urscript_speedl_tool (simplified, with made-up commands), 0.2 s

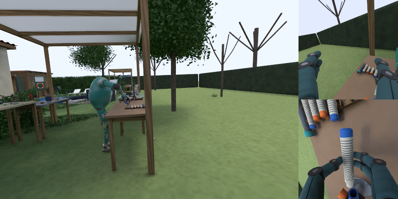R -371 333 2344, 49 87 4, -87 49 -4, 20, tips 0 -19 144, 12 18 146, -12 18 146. L -382 -91 2602, 75 7 -66, -65 25 -71, 126, tips 0 75 145, 12 -74 147, -12 -74 147. Base. Camera 1172, -1 13 99, 100 4 0

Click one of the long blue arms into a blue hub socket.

right: speedl(in_tool([-0.013, 0.015, -0.003, -0.03, 0.01, -0.09]), a=5)
right: rq_move(245)
right: set_thumb([0.000, 0.000, 0.000])
right: set_index([0.000, 0.000, 0.000])
right: set_middle([0.000, 0.000, 0.000])
left: speedl(in_tool([0.000, 0.000, 0.000, 0.00, 0.00, 0.00]), a=5)
left: rq_move(0)
left: set_thumb([0.000, 0.000, 0.000])
left: set_index([0.000, 0.000, 0.000])
left: set_middle([0.000, 0.000, 0.000])
set_base([0.000, 0.000, 0.00])
